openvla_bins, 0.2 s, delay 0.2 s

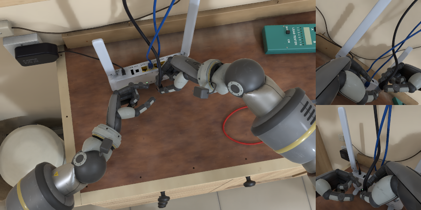R 7 -43 828, -57 50 65, -44 -86 27, 2, tips 13 29 104, 13 49 105, 6 38 52, -9 35 47, -18 35 43. L -23 -25 842, 91 -36 20, 41 87 -27, 11, tips 13 -23 104, 12 -56 105, 5 -36 62, -8 -33 56, -18 -33 49. Camera 916, 0 -29 -96

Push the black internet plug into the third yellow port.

128 128 128 128 128 128 0 128 128 128 128 128 128 128 128 128 128 128 128 128 128 128 135 126 130 128 124 115 35 128 128 128 128 128 128 128 128 128 128 128 128 128 128 128
